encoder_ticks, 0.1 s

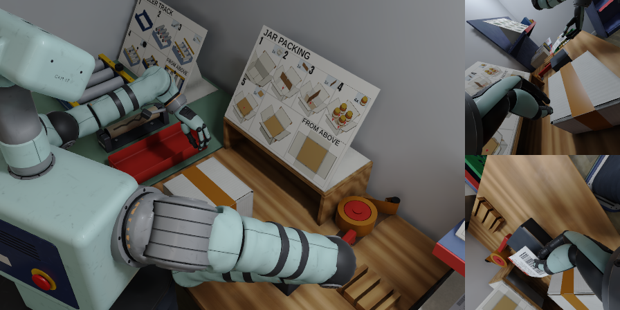R joints 41 51 -104 135 40 -139 0, 288 -255 148, 92 -39 -2, -2 1 -100, 0, tips 13 34 104, 17 42 105, 4 43 105. L joints 51 15 -25 57 106 -94 -41, 519 24 184, -2 -18 -98, 6 98 -18, 5, tips 13 -31 105, 18 -48 105, 4 -48 105. Torso joints 396. Base. Camera -352 -512 1084, 66 33 -68, 44 -90 0
2509,2631,864,3580,2500,461,2052,0,13,34,104,17,42,105,4,43,105,2623,2215,1758,2702,3254,979,1585,5,13,-31,105,18,-48,105,4,-48,105,396,0,0,2048

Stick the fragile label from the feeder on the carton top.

2493,2577,971,3587,2627,366,2049,0,14,45,100,17,35,102,4,39,103,2623,2215,1758,2703,3254,979,1586,4,13,-31,105,17,-48,105,4,-48,105,395,0,0,2048
